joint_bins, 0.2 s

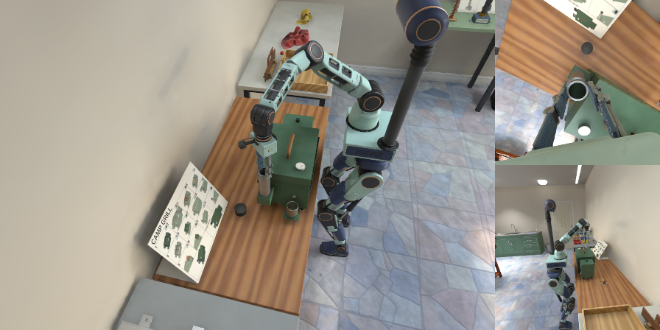R joints -13 51 63 78 -44 79 -149, 412 422 320, -1 -1 -100, 71 -71 0, 47. Torso joints 397. Base. Camera 216 1275 1304, 20 -65 -74, -97 -25 -5

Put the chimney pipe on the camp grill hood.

128 129 127 129 127 126 128 69 128 128 128 128
